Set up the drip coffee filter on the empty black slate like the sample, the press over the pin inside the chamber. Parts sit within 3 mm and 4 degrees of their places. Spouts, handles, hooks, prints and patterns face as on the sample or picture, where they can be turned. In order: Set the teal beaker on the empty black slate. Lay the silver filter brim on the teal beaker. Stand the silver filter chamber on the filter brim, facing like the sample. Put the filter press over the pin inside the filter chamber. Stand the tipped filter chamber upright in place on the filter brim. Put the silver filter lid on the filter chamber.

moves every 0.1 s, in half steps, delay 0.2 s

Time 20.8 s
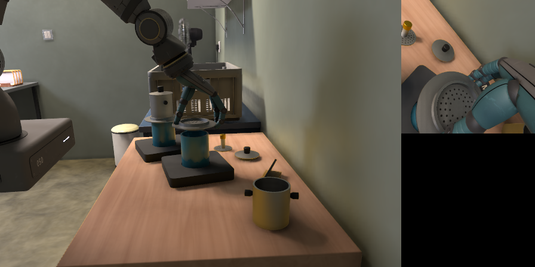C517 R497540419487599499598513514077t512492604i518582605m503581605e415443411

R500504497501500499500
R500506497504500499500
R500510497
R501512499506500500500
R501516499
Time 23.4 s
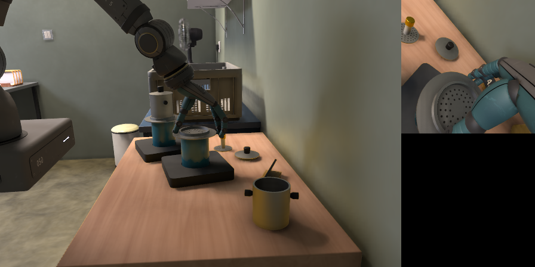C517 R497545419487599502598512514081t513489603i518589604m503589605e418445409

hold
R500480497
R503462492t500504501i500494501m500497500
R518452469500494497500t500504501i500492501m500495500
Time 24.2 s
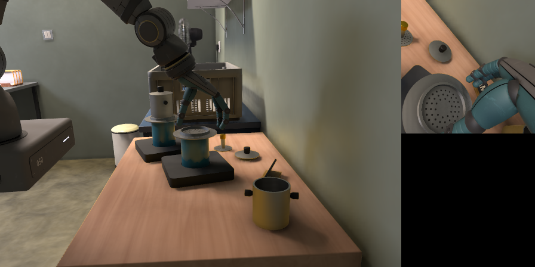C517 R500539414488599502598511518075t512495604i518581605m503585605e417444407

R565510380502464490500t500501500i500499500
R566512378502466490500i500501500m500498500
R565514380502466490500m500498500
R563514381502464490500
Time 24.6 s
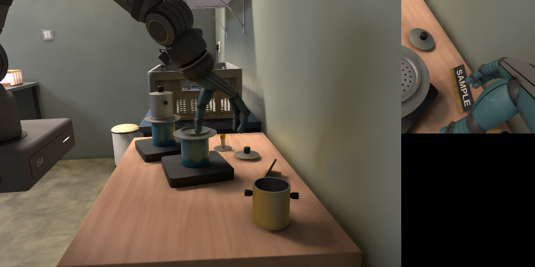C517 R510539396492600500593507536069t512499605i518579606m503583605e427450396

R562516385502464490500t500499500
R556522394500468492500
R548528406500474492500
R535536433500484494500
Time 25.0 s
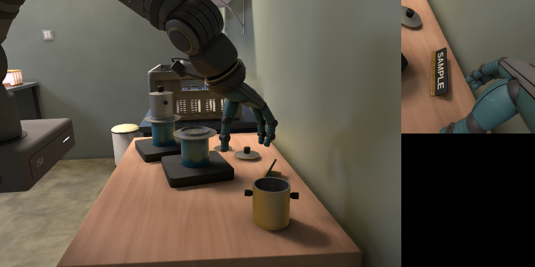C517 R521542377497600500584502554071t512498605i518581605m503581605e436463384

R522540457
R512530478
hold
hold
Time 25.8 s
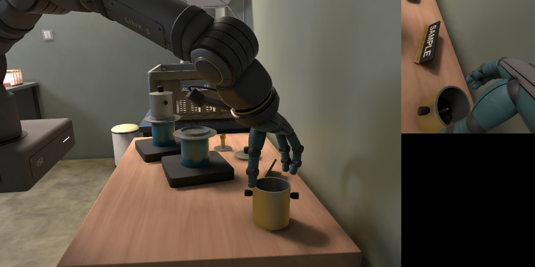C517 R527549365500600500579500561071t512498605i518581605m503581605e441475378

R500526500
R500538500
R500538500
R500528500
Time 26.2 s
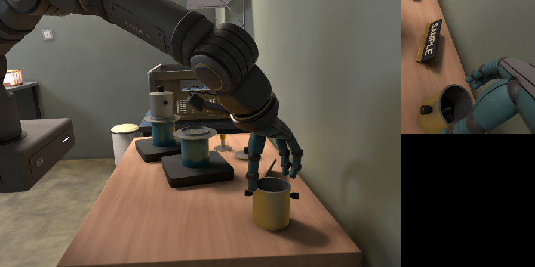C517 R527552365500600500579500561071t512498605i518581605m503581605e442476377

hold
hold
Rt500502500i500497500m500497500
Rt500504500i500495500m500495500
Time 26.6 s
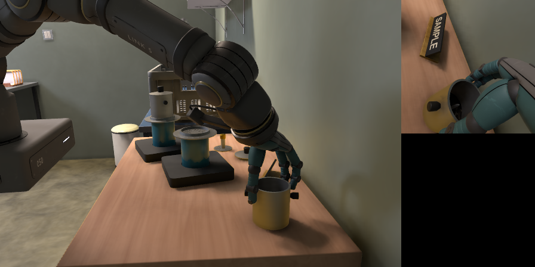C517 R527556365500600500579500561071t512498605i518581605m503581605e442478377

Rt500504500m500495500
Rt500504500i500495500m500495500
Rt500504500i500495500m500495500
Rt500504500i500495500m500495500
Rt500504500i500495500m500495500
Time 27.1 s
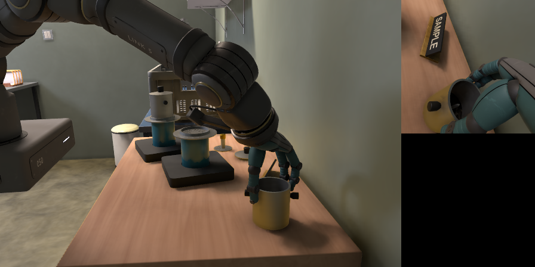C517 R527556365500600500579500561060t513502605i518575605m504575605e442478377

Rt500499500i500495500m500495500
Rt501500500i500499500m500499500
Rt500506500i500497500m500499500
Rt501514500i500495500m500499500
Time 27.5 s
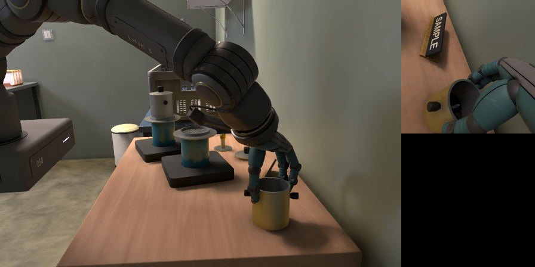C517 R527556365500600500579500561055t513502605i518570605m504570605e442478377

Rt500516499i500493499m500497499
Ri499492499m500496499
Rt500515499i499490499m500494499
Rt501514499
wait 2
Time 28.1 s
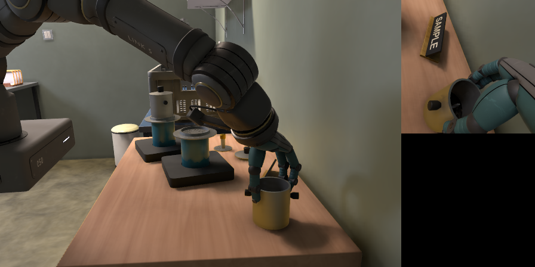C517 R527556365500600500579500561052t513506605i518571605m503571605e442478377

R499478501
R497456506
R487426521
R477410539500502500500
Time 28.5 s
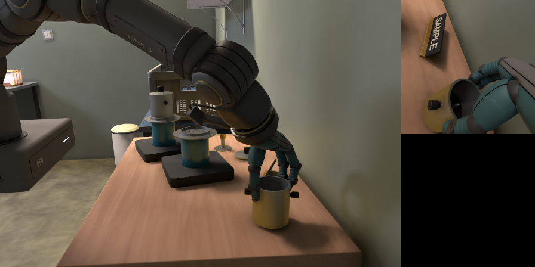C517 R526553366500600500579500561052t513506605i518571605m503571605e442476377

R471416550500512500500
R469434555500524500500
R469454552500536500500
R469466549500544500500
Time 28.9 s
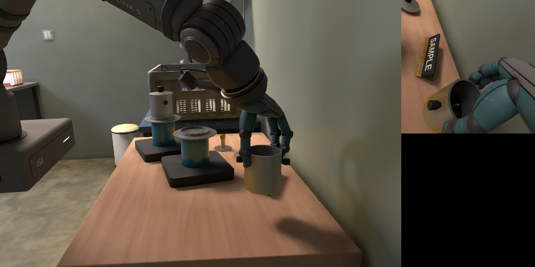C517 R523540372500600500582500557052t513506605i518571605m503571605e436463382

R466470555501548501500
R463470560501548501500t499514499
R459470570501548501500
R455470574500548500500
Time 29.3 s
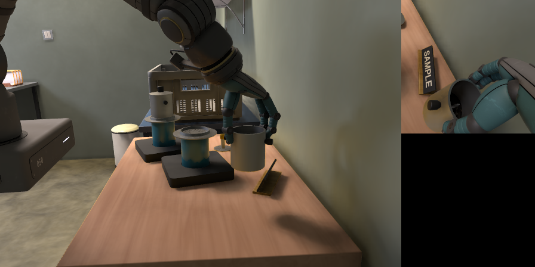C517 R517535381500600500594500534052t513506605i518571605m503571605e428452391

R452470580499548501500
R452470580499548501500
R453470581500548500500
R453470581501550499500
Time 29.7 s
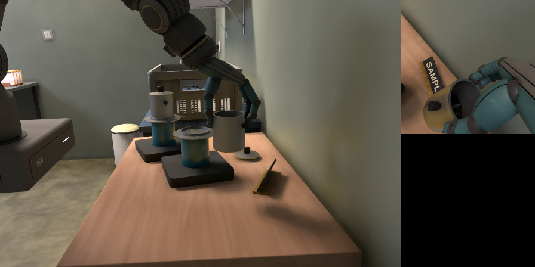C517 R510531393499600500600501508052t512506604i518571605m503571605e418444402

R455470580501550499500
R459472576501550499500e445490572
R466476563500550500500
R472482555500548500500
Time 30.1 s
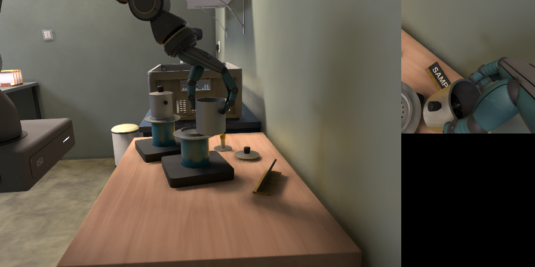C517 R502526406499600500598501481052t512506604i518571605m503571605e408441413

R471490553500540500500
R469498557499528499500
R475514546
R484524529500508500500t502514499
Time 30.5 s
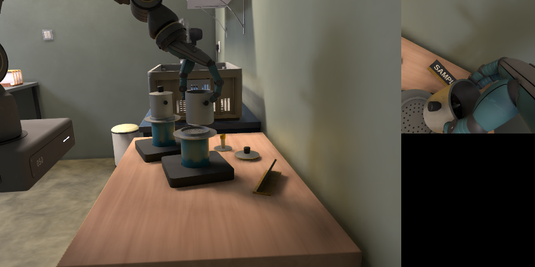C517 R497525415500600500591501459052t512506604i518571605m503571605e403442423

R493522513
hold
hold
hold
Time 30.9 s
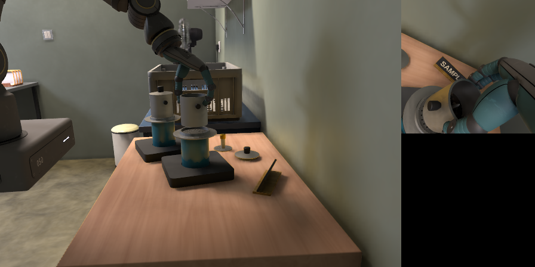C517 R495528419500600500590500456052t513506604i518571605m503570605e402443427

hold
R501502499500498500500
R501506499
R500508497499496499500
R500510497
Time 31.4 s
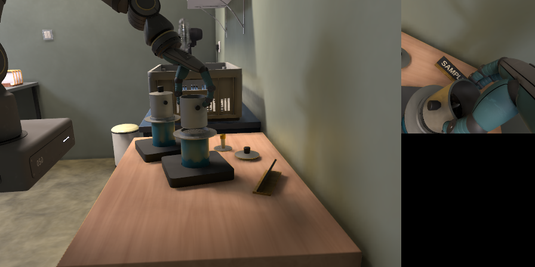C517 R495528419500600500590500456052t513506604i518571605m503570605e402443427

R500514497
R501516499t499514499
R501514499
R500512500
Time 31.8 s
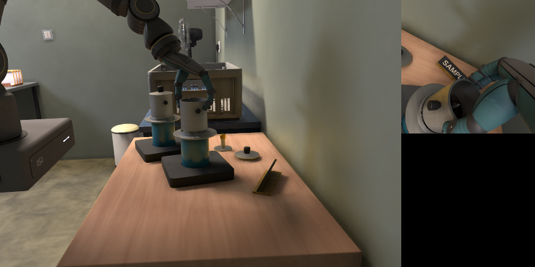C517 R495531419500600499591500458052t513506604i518571605m503570605e403443428

hold
hold
hold
Rt501511500i500493500m500496500
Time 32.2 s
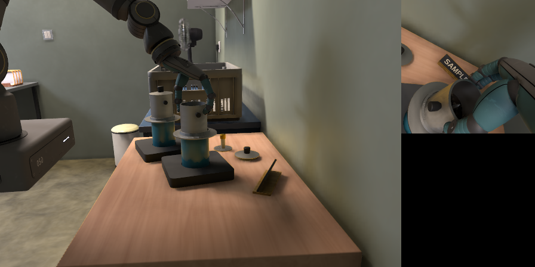C517 R495532419500600500591499458054t512505604i518571605m503571605e403444429

Rt500504500i500498500m500499500
Rt500499500i500501500m500501500
Rt500499500i500501500m500501500
Rt500498500i500502500m500502500
Rt500498500i500502500m500502500
Rt500494500i500507500m500506500
Rt501495500m500507500
Rt501497500m500505500
hold
R501496499
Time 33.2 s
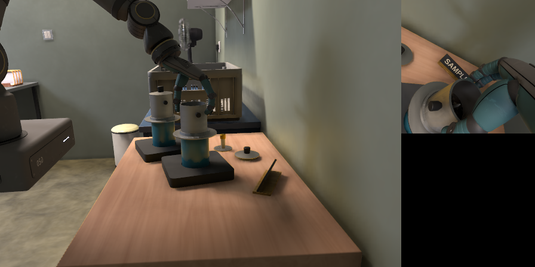C517 R495532419500600500591499458067t512499604i518579605m503578605e403444429

R501484499
R500468497
R500456497
R501454499
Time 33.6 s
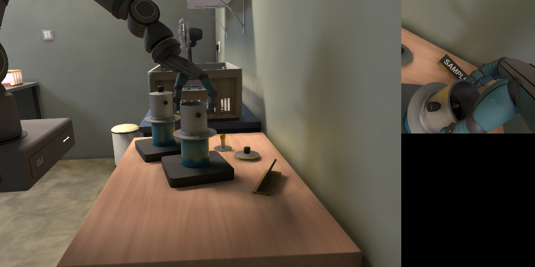C517 R495530419500600500591500458068t512499604i518579605m503579605e402443428

R501468499
hold
hold
hold
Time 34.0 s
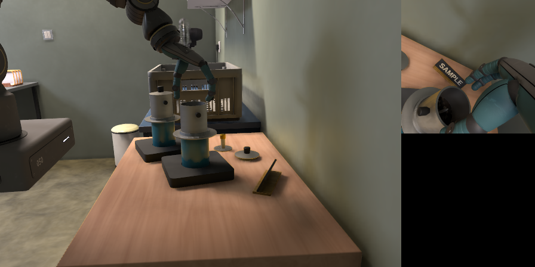C517 R495525419500600500591499458068t512499604i518579605m503579605e400442424

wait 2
Rt500499500i499502500m500495499
Rt500496500i498505500m500480493
Rt500493499i496508499m501462476
Rt500492499i496507499m502465464
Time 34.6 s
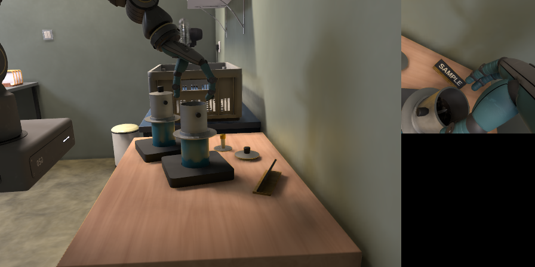C517 R495524419500600500591499458067t512498604i517582605m503572604e400442424

Rm501478466
Ri498502499m501493482
hold
Rm500499496
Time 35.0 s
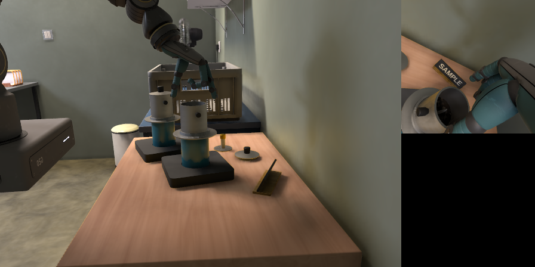C517 R495524419500600500591499458061t512490603i513589604m505537567e400442424

R501500501500498500500t500502501i500498501
R508506514500492500500t500508501i500493500m500500497
R516514534500486500500t500511501i500488500
R530526563500474497500t500512501i500489500
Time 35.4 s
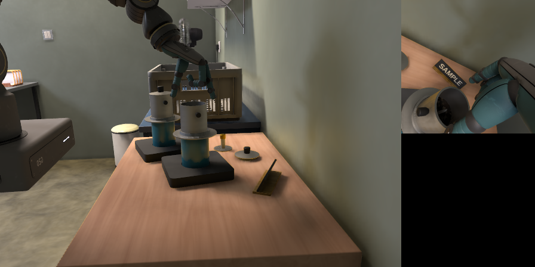C517 R495525419500600499591499459056t512491604i513584605m505536563e400442425

R539534587500464497500t500510500i500489500
R543542603500458497500t500507499i500487500
R546546608501454496500t500508499i500488500
R545548604501452496500t500509500i500490500
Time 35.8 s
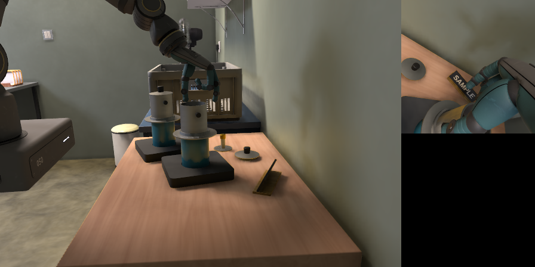C517 R500529431502600499597498475035t512505605i513569605m505537563e406445429

R541546594501452496500t500510500i500495500
R537546581501454496500t500510500i500497500
R533550571501458496500t500502499i500495499m500500499
R530566566501470496500t500500499i500499500m500500499
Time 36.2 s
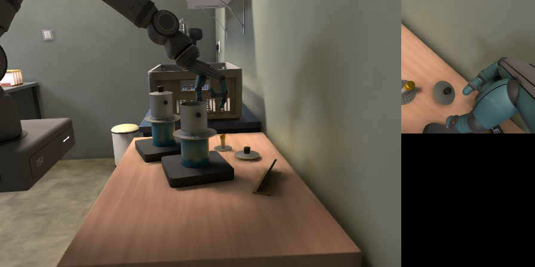C517 R507537447504600500600496501020t512515605i513560605m505537563e415449431

R527582560t500501500m500499500
R518582544t500506499i500496499m500500499
R511570526t500501500i500501500m500500501
R504544510t500501500i500499500
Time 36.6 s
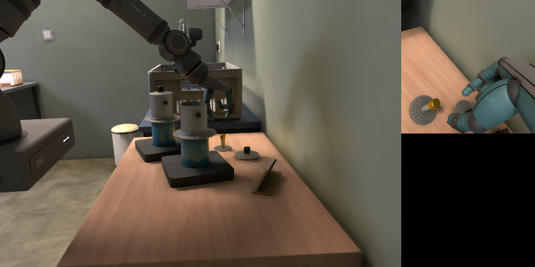C517 R512549458505600500599495513017t513518604i513558605m505536562e423456434

Rt501505499i501496499m500500499
Rt500500501i499500500m500501500
Rt500504500i500496499m500500499
Rt500499501i499504501m500500501
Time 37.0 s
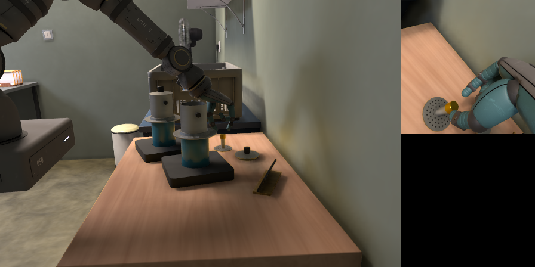C517 R512554459505600501599495514012t513521604i513555604m505536561e425460437

hold
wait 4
R500508497
R500516497
R500522497
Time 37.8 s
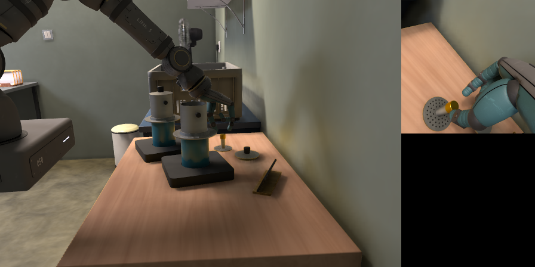C517 R512554459505600501599495514015t513520605i513558605m505536562e425460437

R500522497
R501516499
hold
hold
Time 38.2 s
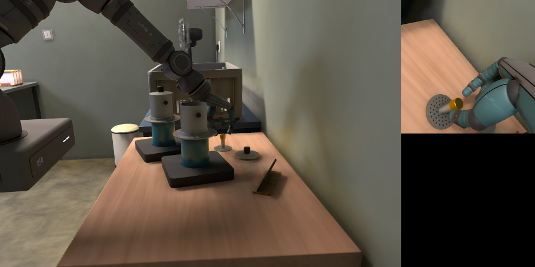C517 R512558459505600501599495514015t513520605i513558605m505536562e426462438

Rt500504500i500497500
Rt500506500i500494500
hold
Rt500505500i501494500
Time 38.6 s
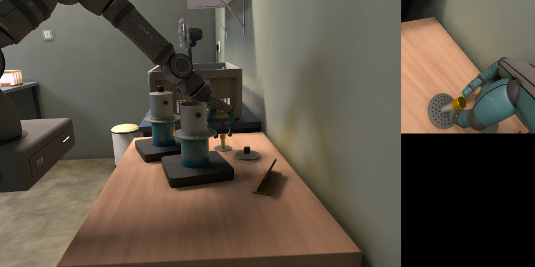C517 R512559459505600501599495514013t513522605i513557606m505536562e427462438

Rt500505500i501494500
Rt500505500i501494500
Rt500502499i500497499
Rt501506497i501493497m500500498
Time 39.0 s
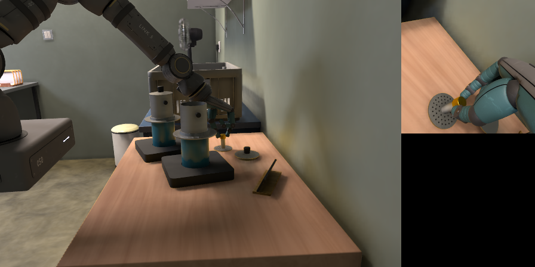C517 R512559459505600501599495514005t513527605i513551606m505536562e427462438

Rt501507497m500500497
Rt500509498i501492498
Rm500500497
Rm500500497
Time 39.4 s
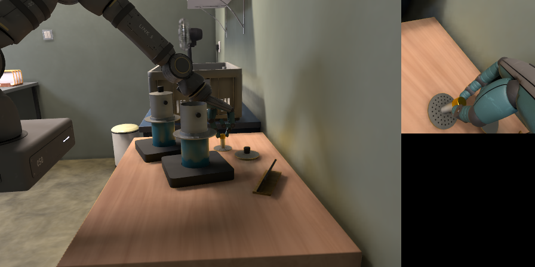C517 R512559459505600501599495514004t513527604i513550605m505537560e427462438

Rt501508498
hold
Rm500500497
R500488497
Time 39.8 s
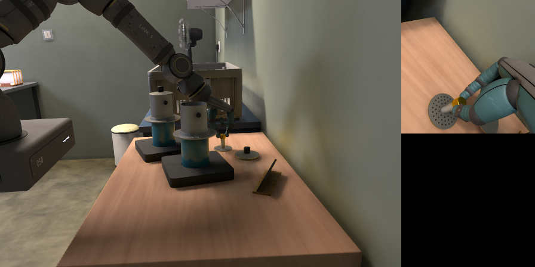C517 R512559459505600501599495514003t513528605i513550606m505537557e427462438

R500468497
R497436494
R495404489
R489382474
